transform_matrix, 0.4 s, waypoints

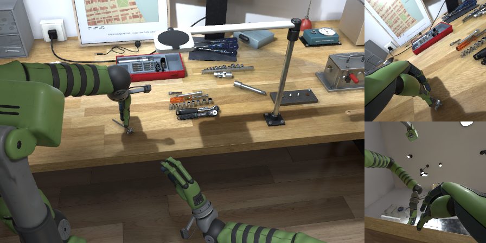R 423 131 790, 16 96 22, -10 -21 97, 26, tips 15 21 147, 23 62 144, 6 61 143. L 470 336 841, -4 -1 -100, -66 -75 4, 17, tips 15 -25 147, 23 -57 143, 6 -57 143. Camera -140 -351 1628, 60 45 -66, 60 -80 0
right matrix: -0.982 -0.104 0.157 0.423 0.175 -0.209 0.962 0.131 -0.067 0.972 0.223 0.790; gripper: 0.026; thumb: 0.015 0.021 0.147; index: 0.023 0.062 0.144; middle: 0.006 0.061 0.143
left matrix: 0.749 -0.662 -0.039 0.470 -0.662 -0.749 -0.013 0.336 -0.021 0.036 -0.999 0.841; gripper: 0.017; thumb: 0.015 -0.025 0.147; index: 0.023 -0.057 0.143; middle: 0.006 -0.057 0.143

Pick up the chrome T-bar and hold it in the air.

right matrix: -0.982 -0.104 0.157 0.423 0.176 -0.209 0.962 0.131 -0.067 0.972 0.223 0.790; thumb: 0.015 0.020 0.147; index: 0.023 0.061 0.144; middle: 0.006 0.062 0.144
left matrix: 0.317 -0.946 -0.070 0.470 -0.948 -0.317 -0.010 0.357 -0.013 0.070 -0.997 0.840
